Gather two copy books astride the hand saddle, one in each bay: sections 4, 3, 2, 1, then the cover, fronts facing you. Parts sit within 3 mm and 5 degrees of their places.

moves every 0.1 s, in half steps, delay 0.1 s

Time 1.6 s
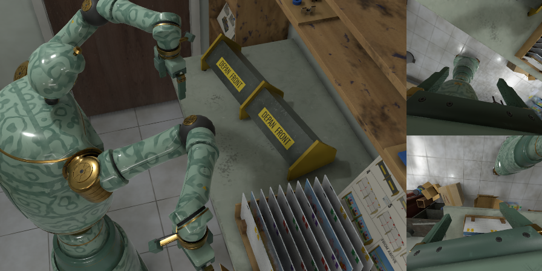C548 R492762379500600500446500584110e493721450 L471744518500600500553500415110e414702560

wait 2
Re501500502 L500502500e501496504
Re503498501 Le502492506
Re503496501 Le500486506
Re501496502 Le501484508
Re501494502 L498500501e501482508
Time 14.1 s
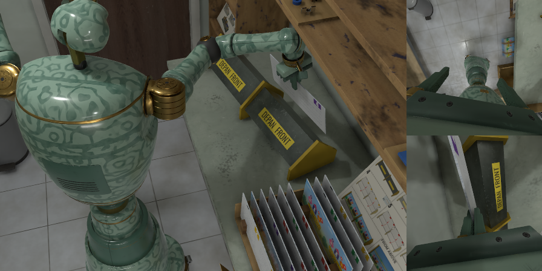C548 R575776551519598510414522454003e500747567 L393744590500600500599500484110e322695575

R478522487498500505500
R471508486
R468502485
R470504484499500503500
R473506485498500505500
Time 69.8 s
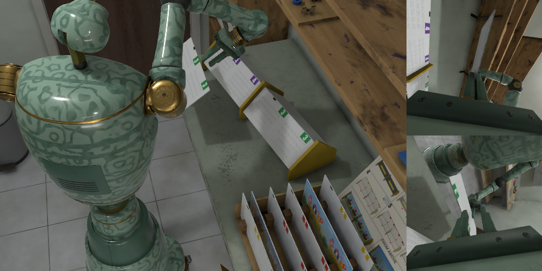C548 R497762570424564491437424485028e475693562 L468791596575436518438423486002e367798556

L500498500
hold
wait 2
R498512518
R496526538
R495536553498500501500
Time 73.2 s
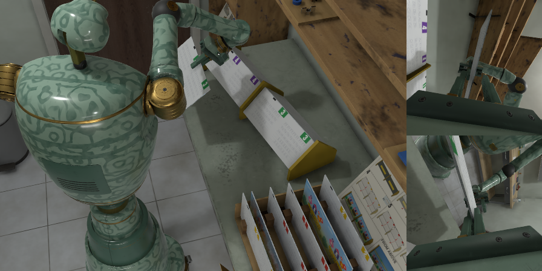C548 R484782587423563491438423487002e466713571 L468791596574435518437424486036e368798556

R509492501 L462528491
R523478504 L452530487
R538468509502500495500 L447526484
R547464511506498487500 L437518482
R553464516507496480500 L427508479
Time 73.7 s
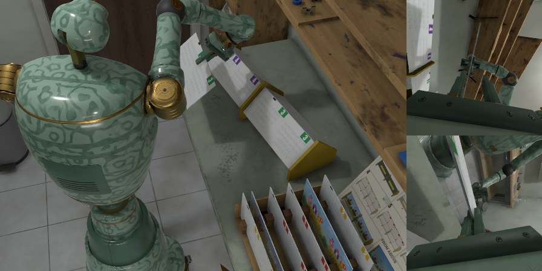C548 R490778589425565491436425486002e470710570 L457798593574436519437423486036e360801554

R554468517509494473500 L420504478e417512481
R552472518512494470500 L425500480e426508482
R550472519514494469500 L437498482e438502485
R552474518513492467500 L456498487e460498490
R552480518511492468500 Le483500496
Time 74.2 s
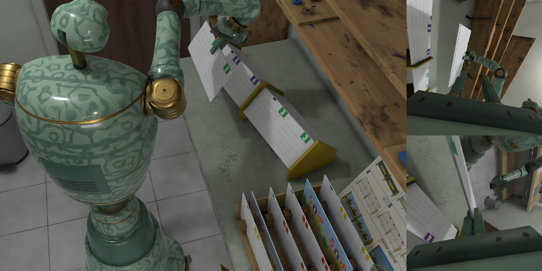C548 R504770594444583495420445475002e470708569 L438799588574436518437423486036e340803550

R555486519512494470500
R556490521511494468500
R555492519511494468500 L500498500
R554496517513494467500
R557500519513494467500
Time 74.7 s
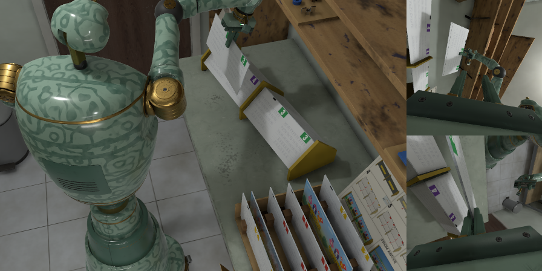C548 R518767600470595501410473465002e468712570 L437799588574435518437424485036e338803549

R557506520513494467500
R557508520511494468500e494530507
R557508519511494468500e494526507
R557508519514492469500e498532505
R557508519513492467500e496536506
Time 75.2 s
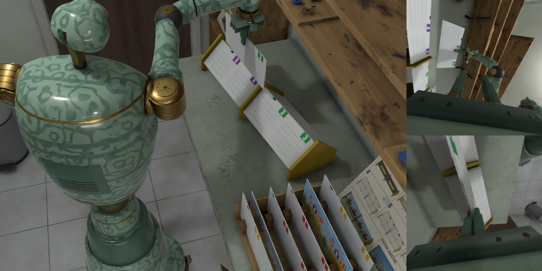C548 R534769605499599511409503458002e468719572 L437799587574435518437424485036e338803549

R552506518512494470500
R540506514508496477500
R526504507507498484500
R512502502
hold
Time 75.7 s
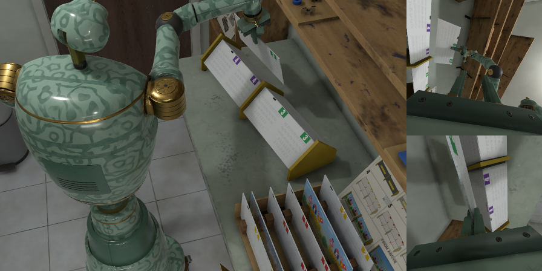C548 R544770609518596520414525455002e468726573 L437799588574435518437424485036e338803549

hold
hold
R488500520
R476502544498500501500
R467504564
R464506572499500503500
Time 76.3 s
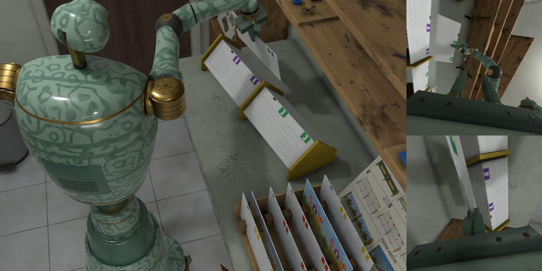C548 R541771615518597518414524455002e467728573 L437799587574435518437424485036e338803549

R468516562501498504500
R477528541
R484538519500500504500
R486540503498500505500
R492528497498500505500
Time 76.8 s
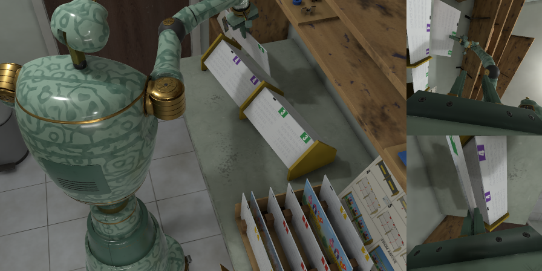C548 R534778627514597517413521455002e469732574 L437799588574435518437424485036e338803549

hold
hold
hold
hold
R491506493501500502509
R480514488
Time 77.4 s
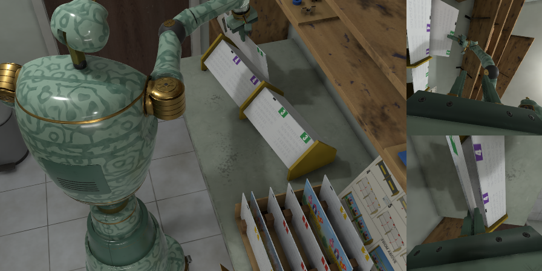C548 R533781626513598517413519455002e469734574 L437799588574435518437424485036e338803549

R471512486499500503500
R468504485
R470502484
R473506485497500503509
R479510489494500511509
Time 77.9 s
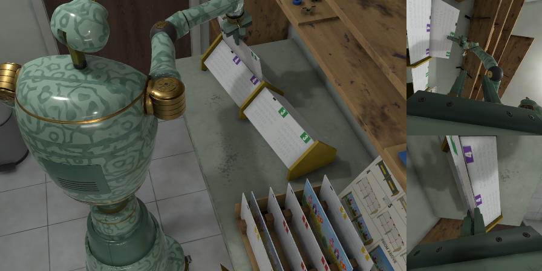C548 R527783623512598517413519455004e461735573 L437799588574435518437424485036e338803549

R489514494491500516509
R505522502489500521509
R519528510488500524509
R524530512491500516509
R524530512498500507509
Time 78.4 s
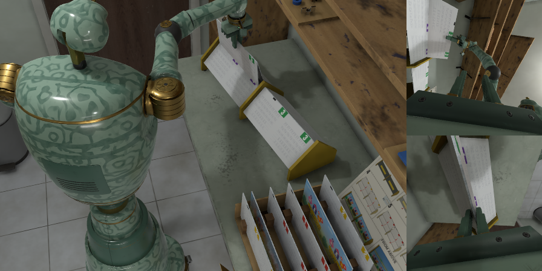C548 R527786623502599511411506454012e469735574 L437799587574435518437424485036e338803549

R521542509501500502509
R516556509499500503509
R513566506497500503509
R510568503497500503509
R507562502499498503509
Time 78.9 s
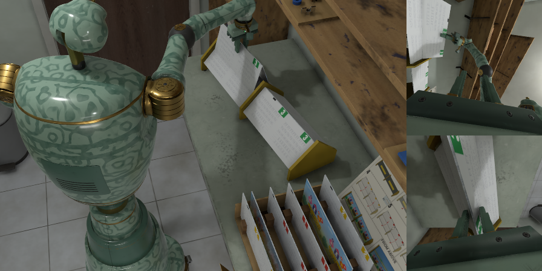C548 R530794625497600509411501454027e478739573 L437799587574435518437424485036e338803549

R504552500500498500509
R504538500500500500509
R503524501500500500509
R502514499500500500509
R502508499500498500509
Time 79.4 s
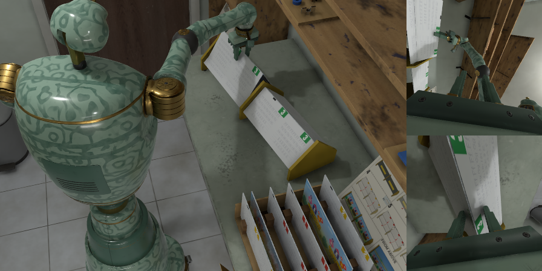C548 R531802625496600508411500454042e480743572 L437799587574435518437424485036e338803549

hold
R502504499500500500509
hold
hold
R499506498500500500540
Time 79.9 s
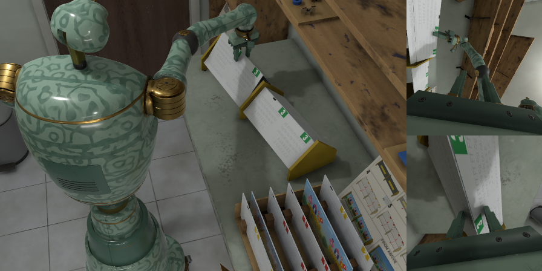C548 R531803625496600508411500454043e480743572 L437799588574435518437424485036e338803549

R499508498500500500540
R501484497500500500537
R505456491
R514434471497500499500e489458504
R523432448495500498500
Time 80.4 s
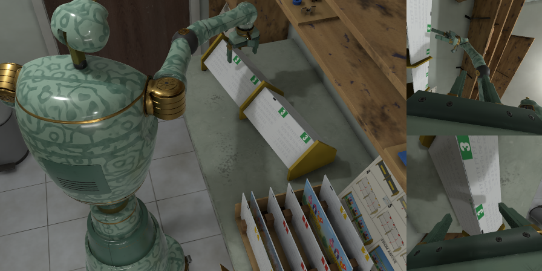C548 R532800625496600508411500454110e480742573 L437799588574435518437424485036e338803549

R533444425492500497500
R539462414490500495500
R538476421490500497500
R529484442493500498500
R515492468495500498500
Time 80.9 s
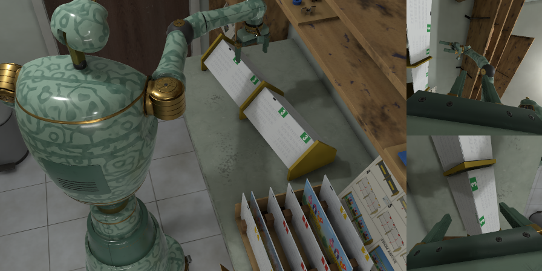C548 R541787607499600503411501454110e476733573 L437799587574435518437424485036e338803549

R504498488
R499500498
R500500500498500501500
hold
hold
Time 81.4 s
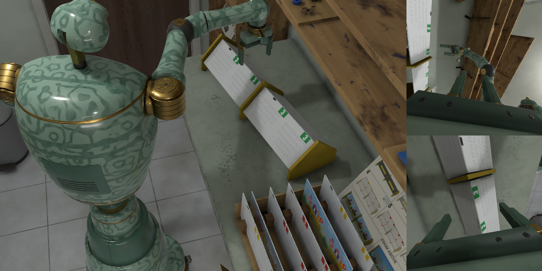C548 R543786603500600500411500454110e477733573 L437799588574435518437424485036e338803549

R509500475500502500460
R518500448500502500460
R528502423500502500460
R534504405500504500460
R536504396500504500466e518486497
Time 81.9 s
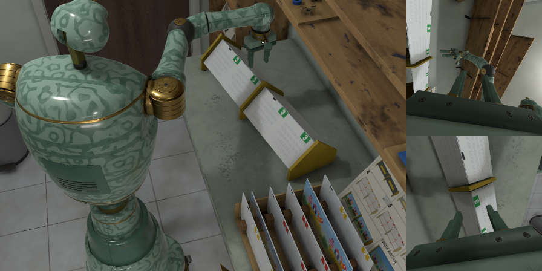C548 R546787594500600501411500455052e477732573 L437799588574435518437424485036e338803549

R537504393500504500500e528480495
R538504395498506501500
R540504394498506501500
R538504395498504501500
R538504395498504501500
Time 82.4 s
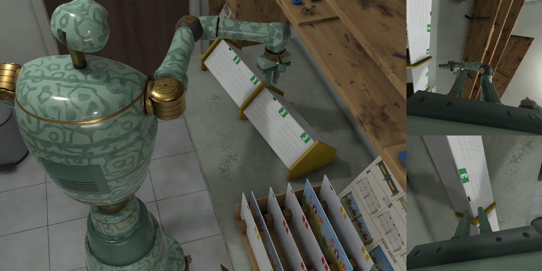C548 R557788566500600501409501459018e486729572 L437799587574435518437424485036e338803549

R538504395500504500500
R537504393499506498500
R536504396
R538504395498504501500
R539504397498504501500
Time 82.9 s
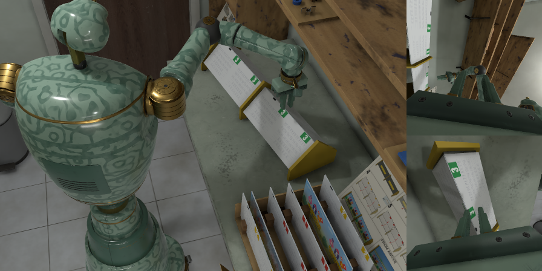C548 R568789539501600501407501463018e502727566 L437799587574435518437424485036e338803549

R539504397500506500500
R538504395499506498500
R538504395499504498500e570492443
R538504395499504498500
R536504396500506500500
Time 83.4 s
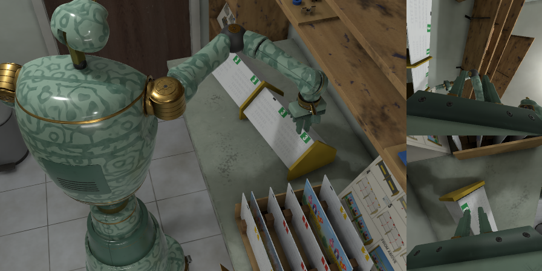C548 R579790511501600501406501467018e522725553 L437799587574435518437424485036e338803549

R538502395
R539502397499504498500
R540504394499506498500
R538504395499506498500
R539504397499504498500
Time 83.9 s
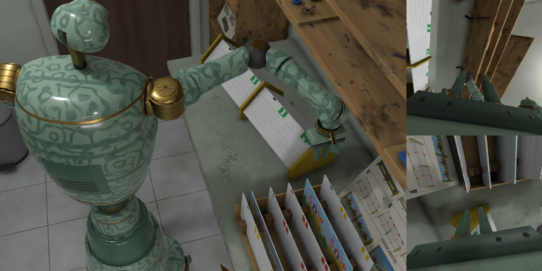C548 R590791483500600501404501471018e539726532 L437799587574435518437424485036e338803549

R539502401499504498500
R532502417499504498500
R525502437
R515500466499502498500
hold
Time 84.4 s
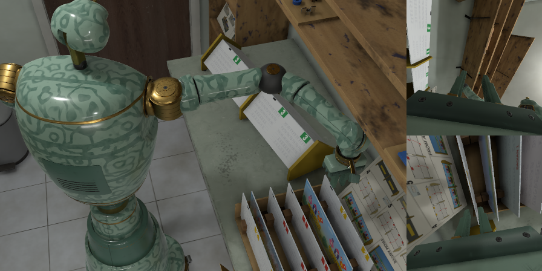C548 R599792459500600501403500474018e547729509 L437799587574435518437424485036e338803549

hold
hold
hold
hold
hold
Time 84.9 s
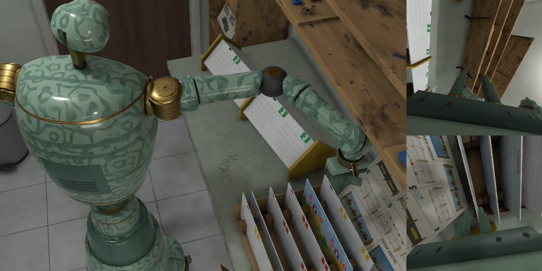C548 R600792458501600501403501475018e547730507 L437799587574435518437424485036e338803549

hold
hold
R500498500
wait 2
R503512481
R510526460
R515538438499500498500
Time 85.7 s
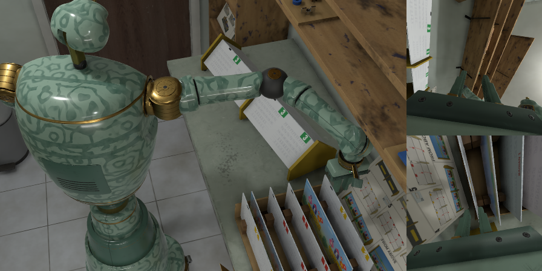C548 R600793456501600501403501475018e548730506 L437799588574435518437424485036e338803549

R516546431
R516554436
R512558448501498497500
R509556468
R505548485
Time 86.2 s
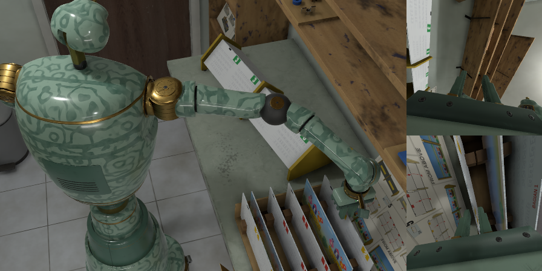C548 R604807441501600501403502474018e548735485 L437799587574435518437424485036e338803549

R503528497
R500510500
R500502500
hold
hold
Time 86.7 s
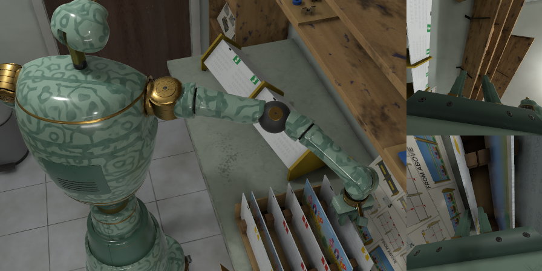C548 R605812440502600501403502474018e547738479 L437799587574435518437424485036e338803549

R500500500500500500482
hold
hold
hold
R500494500
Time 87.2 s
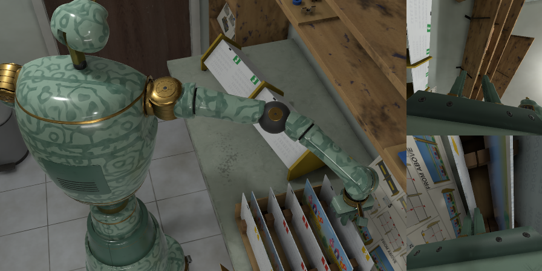C548 R604812440502600501403502474002e547738479 L437799587574435518437424485036e338803549

R502474499
R500448500
R500422500
R499402498
R499392498500500500500
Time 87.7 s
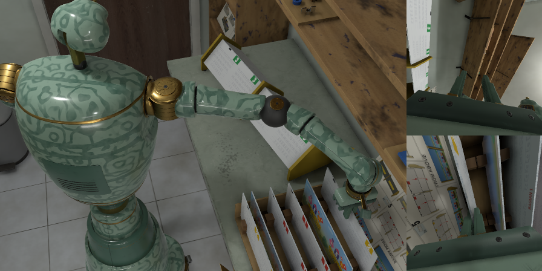C548 R604800440502600501403502474002e547735483 L437799587574435518437424485036e338803549

R500392500
R498392505
R494398517501500497500
R488420546502498495500
R485444577502494495500
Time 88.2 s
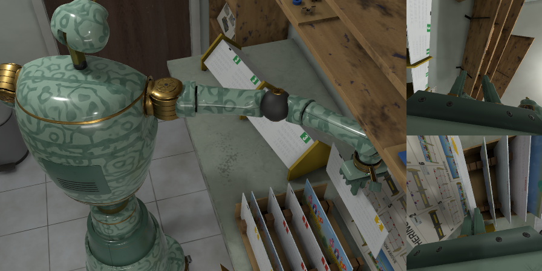C548 R604772442503600501404503474002e548732486 L437799587574435518437424485036e338803549

R480470598503494497500
R479492605503494497500
R477502606503494497500
R477502606502492495500
R477502606502492495500
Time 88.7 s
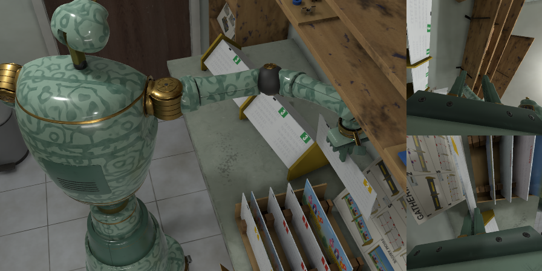C548 R599768469509600503406510468002e546733514 L437799587574435518437424485036e338803549

R478502608503494497500
R478504608503494497500
R478504608504494494500
R479502605504492494500
R477502606502492495500
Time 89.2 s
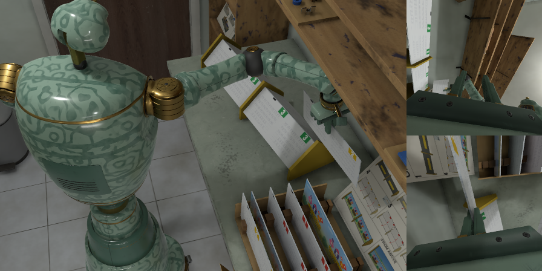C548 R593769497515599507409516463002e536735538 L437799587574435518437424485036e338803549

R479502605502494495500
R480502607504494494500e445530556
R479502605504494494500
R481502600502492495500
R483500584502494495500
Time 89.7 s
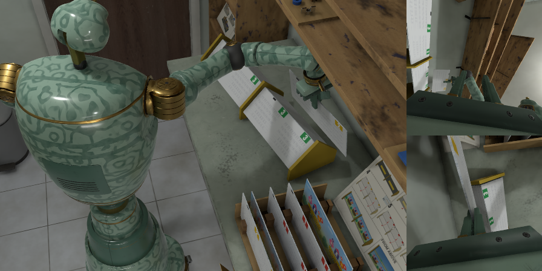C548 R587770525520597510412522457002e521742554 L437799588574435518437424485036e338803549

R487500565503496497500
R492500535
hold
hold
hold
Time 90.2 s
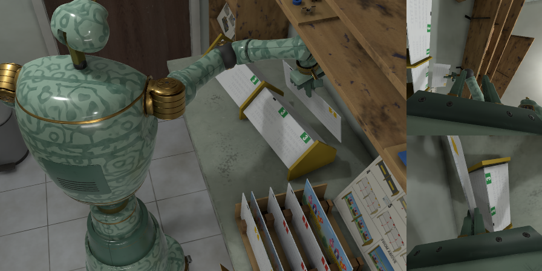C548 R585770537521597511414524455002e514746559 L437799587574435518437424485036e338803549

hold
R500498500499500498500
R495498509499500498509
R484500524
R472502543
R462502558
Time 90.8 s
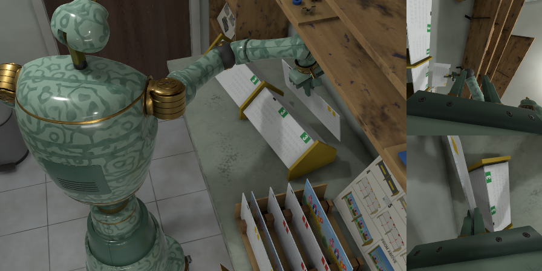C548 R583770539522597511414525455003e512747560 L437799587574435518437424485036e338803549

R462510558499498503500
R472522543
R483534522
R487542505498500505500
R485540495497500508500
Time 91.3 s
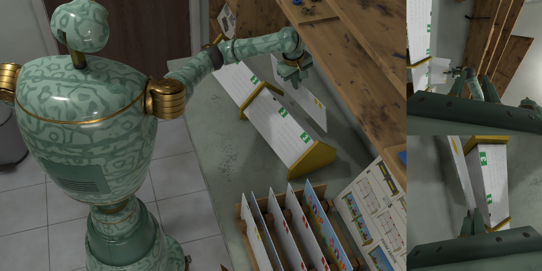C548 R575775551521597511414523454003e502753564 L437799588574435518437424485036e338803549

R481528490498500507500
R475514486
R470504484498500501500
R468502485498500501500
R471504486498500505500
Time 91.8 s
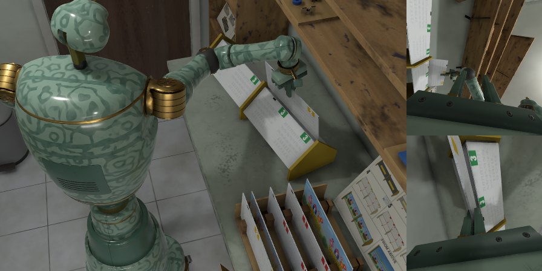C548 R570782548517598509413519454003e498756565 L437799587574435518437424485036e338803549

R476508488497500508509
R484512491494498513509
R497518497490498519509
R513524506487498522509
R523528510488500520509
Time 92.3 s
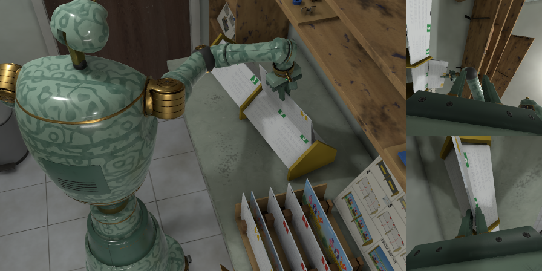C548 R566783546512599507412514454009e497755566 L437799587574435518437424485036e338803549

R526528511494500511509
R523532510497498503509
R521546509498498501509
R516558507497500503509
R511566506498500505509
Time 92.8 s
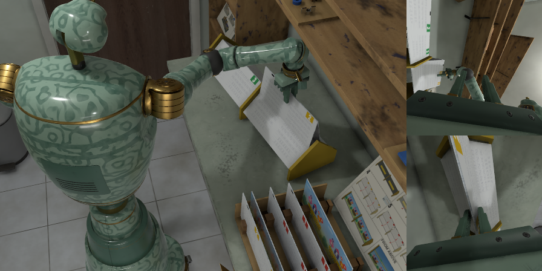C548 R571789549504600501412504454020e503757563 L436799587574435518437424485036e338803549

R508566503499498503509 L504500500
R505558502501498502509
R505546502500498500509
R503532503500498500509
R503520501500498500509
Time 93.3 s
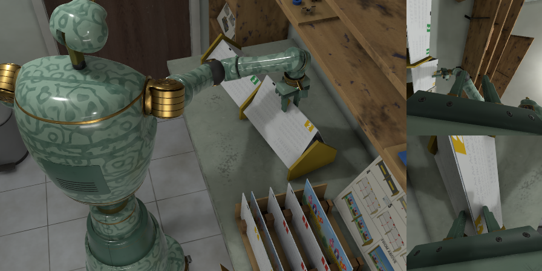C548 R572800549501600500411501454040e504765559 L437799587574435518437424485036e338803549

R503512501500498500509
R502508499500498500509
hold
R500504500500500500509
hold
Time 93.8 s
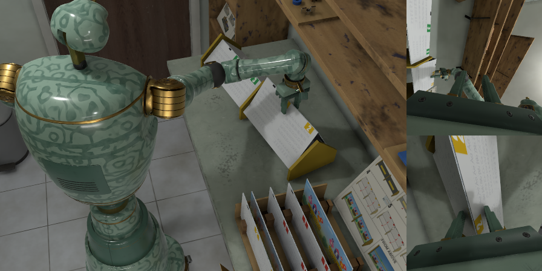C548 R572802549501600500411501454044e504766558 L437799587574435518437424485036e338803549

hold
R500506500500500500540
R500508500499500498540
R501486497499500498536
R503456490500500500500
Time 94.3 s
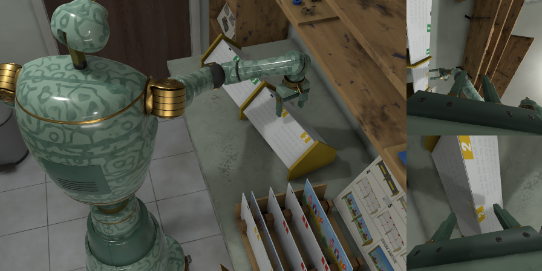C548 R572803550501600500411501454084e503768558 L437799587574435518437424485036e338803549

R514436471
R524432447
R535448426
R540466416501500502500
R535480426
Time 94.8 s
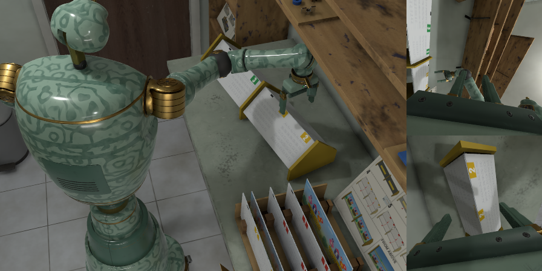C548 R577789540501600500412501453110e511754559 L437799587574435518437424485036e338803549

R527486444e540488471
R514492469
R505496490
hold
R500500500
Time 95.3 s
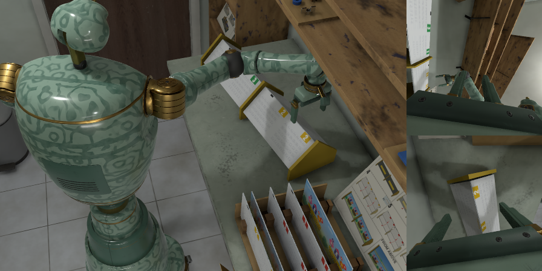C548 R584786528501600501412501453110e520750554 L437799587574435518437424485036e338803549

R498500494500500500460
R488502479500502500460
R473502459500504500460
R458504437501504502460
R450504421503506501460
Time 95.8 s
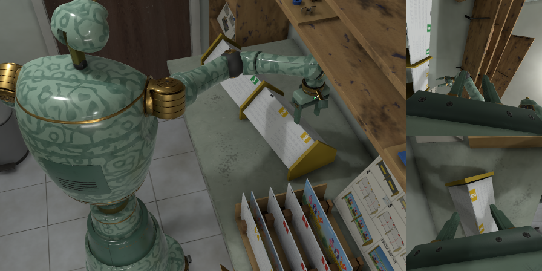C548 R581786523501600501411501455070e519750554 L437799587574435518437424485036e338803549

R445506414503506501477
R444506412501506504500
R441506409501506504500
R443506410501508502500
R443506410503508501500
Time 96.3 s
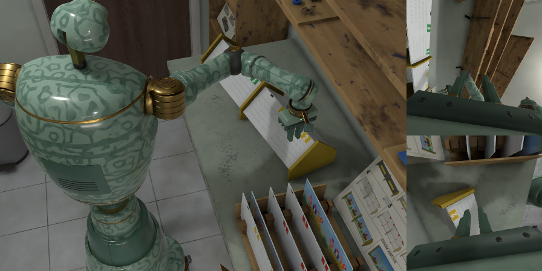C548 R568787501500600503409501460018e522746553 L437799587574435518437424485036e338803549

R443506410503506503500
R443506410501506504500e543490455
R443508410501506502500
R443506410501508502500
R443506410503508501500
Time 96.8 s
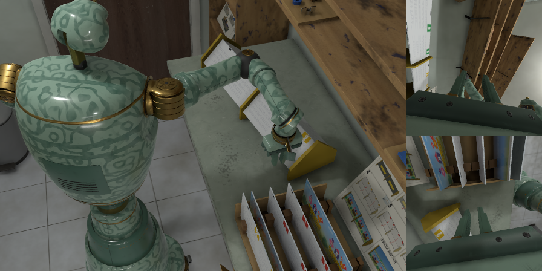C548 R553789477500600505406501465018e532742542 L437799587574435518437424485036e338803549

R443506409503506501500
R443506410503506501500
R444506412501506502500
R448506417501506502500
R456504431501506502500
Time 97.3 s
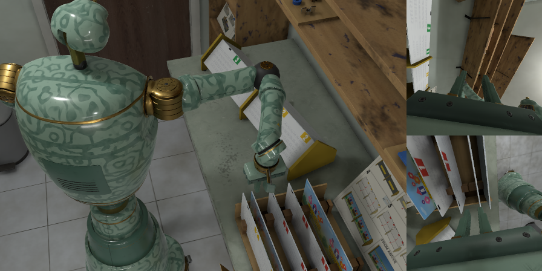C548 R539791453499600508404502471018e544737520 L437799587574435518437424485036e338803549

R466502447
R482500471500502500500
R494500490
hold
hold
